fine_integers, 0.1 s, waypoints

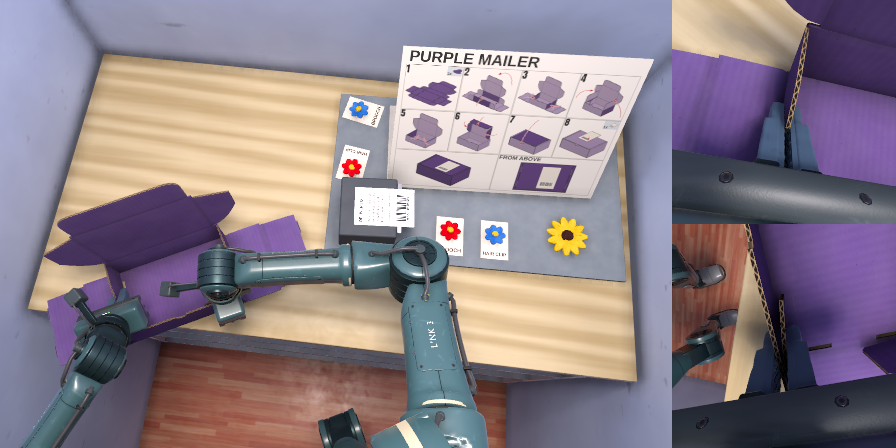R 430 -39 42, 1 15 -99, 100 -6 0, 8. L 527 146 26, 65 -4 -76, -6 -100 0, 3. Base. Camera 193 -166 1026, 29 -12 -95, -40 -91 -1
43017,-3905,4249,-22098,-20827,-1648,771,52661,14580,2616,29247,-843,10824,274,0,0,0

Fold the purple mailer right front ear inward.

43261,-2715,4645,-21850,-20937,-1957,3968,52506,14477,2076,29515,-857,10804,99,26,-17,-6
